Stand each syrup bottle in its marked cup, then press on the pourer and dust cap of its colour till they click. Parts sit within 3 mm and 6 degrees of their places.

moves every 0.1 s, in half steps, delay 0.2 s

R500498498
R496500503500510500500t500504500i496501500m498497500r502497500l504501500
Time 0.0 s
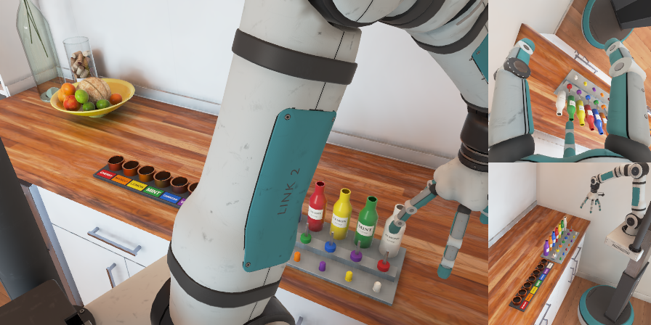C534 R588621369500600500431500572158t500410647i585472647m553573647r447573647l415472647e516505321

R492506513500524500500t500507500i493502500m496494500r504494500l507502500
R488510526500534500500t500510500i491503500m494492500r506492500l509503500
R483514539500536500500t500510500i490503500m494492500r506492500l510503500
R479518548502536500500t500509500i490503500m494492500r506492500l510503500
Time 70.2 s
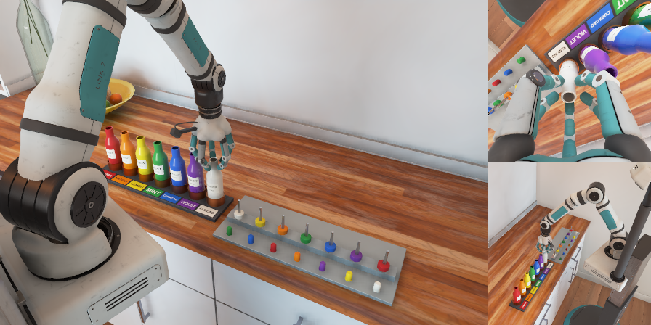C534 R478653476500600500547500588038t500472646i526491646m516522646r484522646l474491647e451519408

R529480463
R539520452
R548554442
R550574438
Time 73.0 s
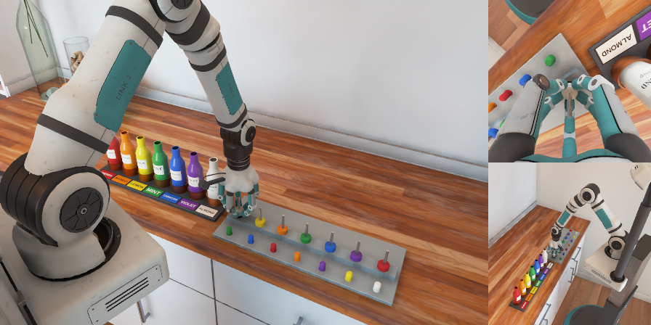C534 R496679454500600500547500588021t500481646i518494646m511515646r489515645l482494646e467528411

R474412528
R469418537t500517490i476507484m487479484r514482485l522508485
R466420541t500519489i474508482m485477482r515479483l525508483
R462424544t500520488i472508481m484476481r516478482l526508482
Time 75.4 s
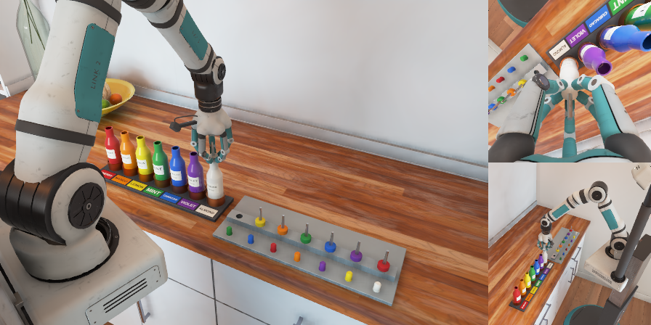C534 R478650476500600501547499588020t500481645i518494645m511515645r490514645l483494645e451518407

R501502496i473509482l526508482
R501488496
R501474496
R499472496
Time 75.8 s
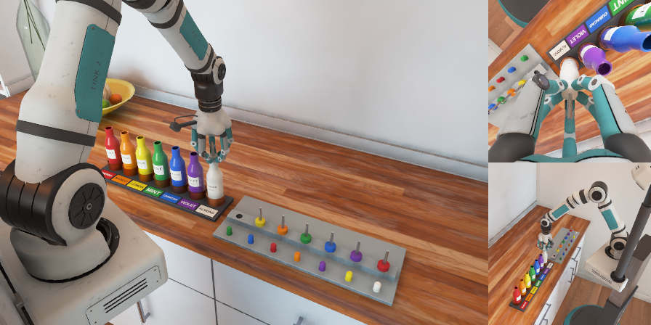C534 R478650476500600500547500588020t500481645i518494645m510515645r490515645l483495645e451518407

R499484494t500518490i476508484m486479484r514480484l523508484
R499492496t500514493i481506489m489483489r511484489l519506489
hold
Rt500515492i479507487m488482487r512483488l520507487
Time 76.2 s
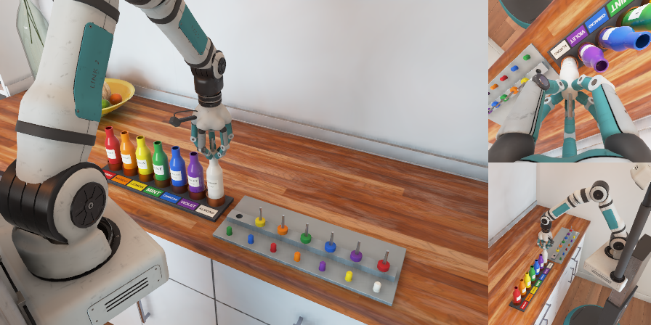C534 R478647476500600500547500588020t500481645i518494645m510515645r490514645l483494645e450516405

Rt500517490i476507484m486479484r514481485l523508484
R499498496t500520488i472509481m484476481r517478482l527509481
R499510496
R499520496t500515492i479507487m487481487r513483487l521507487
R502516498t500505497i492502496m495493496r504494496l507502496
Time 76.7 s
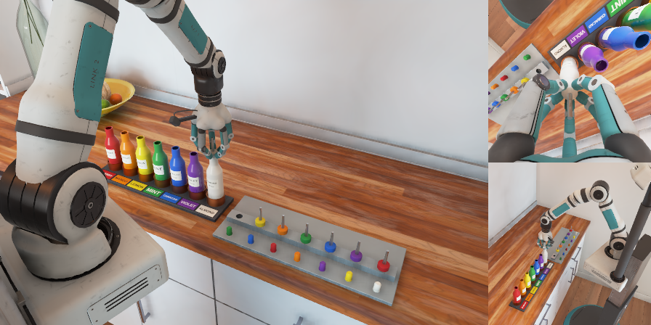C534 R478646476500600500547500588020t500481645i518494645m510515645r490515645l483494645e450516405

R502506498t500499500i501500500m500501500r499500500l499500500
R499500496
Rt500499500i501500500m501500500r500501500
Rm501500500l500500499
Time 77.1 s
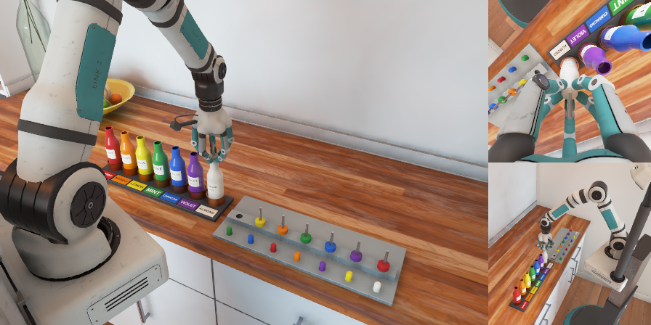C534 R479650476500600500547500588023t500480646i519494646m511516646r489515645l481494646e451518406

Rt500497499i502499499m502502499r499502499l498499499
Rt500493500i506498500m505506500r496506500l493498500
Rt500493500i508497500m505506500r495507500l492497500
R499494496t500495501i505498501r496505501l494498501
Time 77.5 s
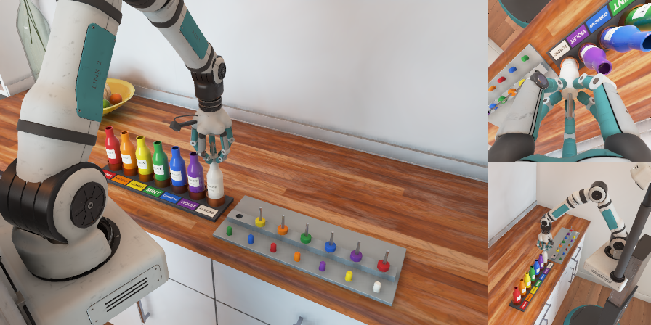C534 R478650476500600500547500588029t500476645i522493645m513519645r487518645l479493645e451518406

R501474496m502502501
R503452495
R509430491r500500501l500500501
R516420484
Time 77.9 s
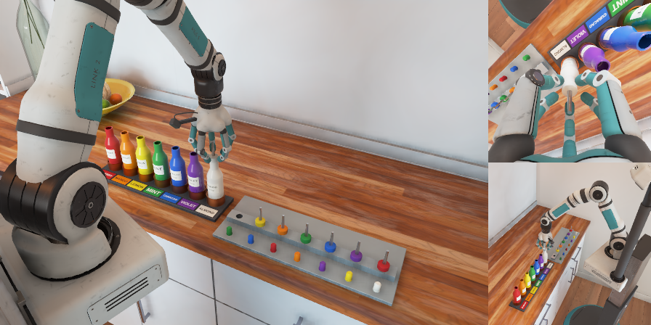C534 R479646476500600500547500588041t500471646i527491646m517523646r484523646l473491646e450517405

R525440474
R533472465
R546510457
R554538452
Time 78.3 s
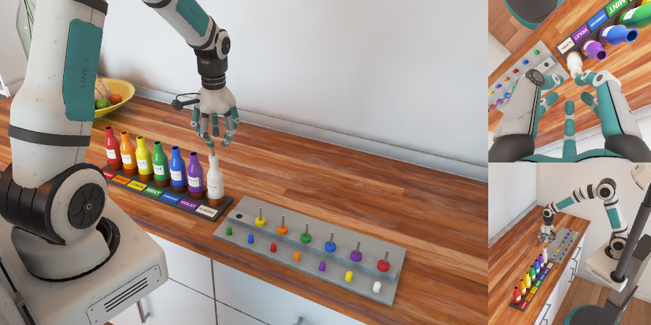C534 R483633472500600500547500588041t500471646i527491646m517523647r483523647l473491647e448512396

R557558447
R557566447
R555570448
R553570448
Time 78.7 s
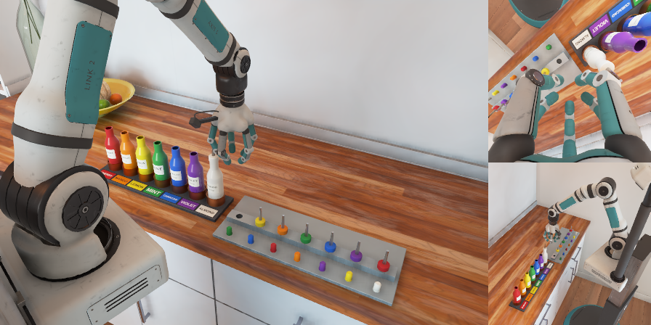C534 R495642461499600500547500588041t500471646i527491646m517523647r484523647l473491647e453512395

R553572450
R548572453
R537562462
R525546474
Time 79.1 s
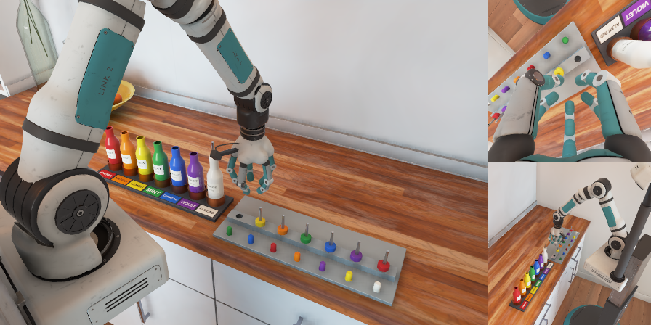C534 R506659451499600500547500588041t500471646i527491646m517523647r484523647l473491647e463518399

R512524486
hold
hold
R498498498
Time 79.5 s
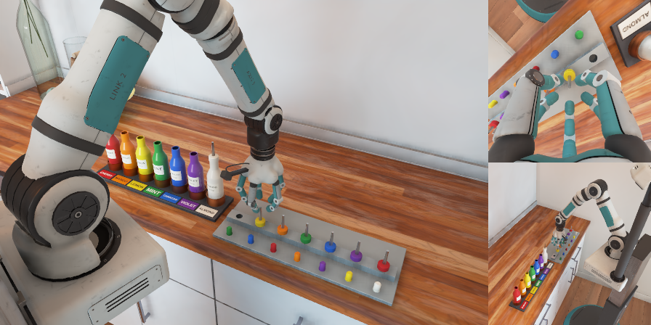C534 R511667446500600500547500588041t500471646i527491646m517523647r484523647l473491647e470523401

hold
hold
R502526498
R499552496t500501500i499501500m499498500r501498500l502501500
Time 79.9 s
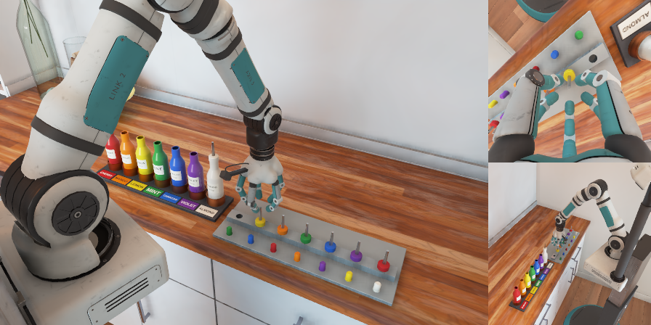C534 R511667446500600500547500588041t500471646i527491646m517523647r484523647l473491647e470523402

R499562496t500505500i496502500m497495500r503495500l505502500
R500558498t500508500i493503500m495493500r505493500l508503500
R500542498t500510500i490503500m497496500r503496500l505502500
R500522498t500505500i495501500m496495500r504495500l506502500
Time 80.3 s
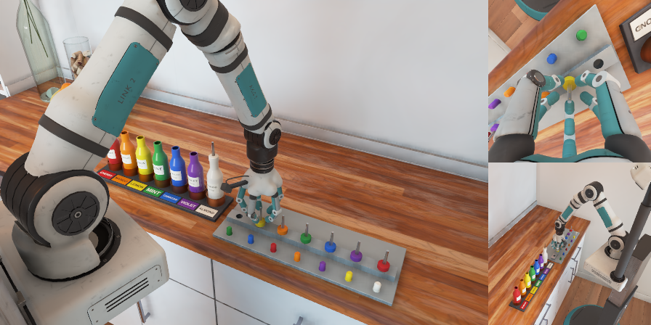C534 R511678446500600500547500588035t500474646i525492646m515521647r485520647l476492647e474528406

R499508496t500504500i495501500m497496500l505501500
Rt500507496i490503494m493491494r507491494l511503494
Rt500515491i480507487m487483486r513482486l521506486
Rt500517489i476508483m485479483r515479483l524508483
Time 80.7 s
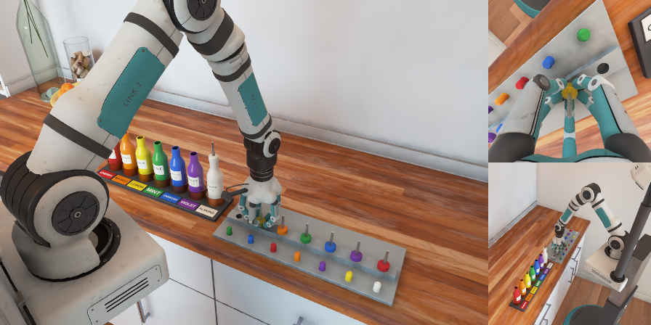C534 R511683446500600500547500588024t500480647i519494647m512516648r488516648l481494648e476532409

Rt500511494i484505491m490487491r510486491l516505491
Rt500512493i482505489m489485489r511484489l518505489
R500484498t500513492i481506488m488484488r512483487l519505488
R500462498
R494436501l519506488
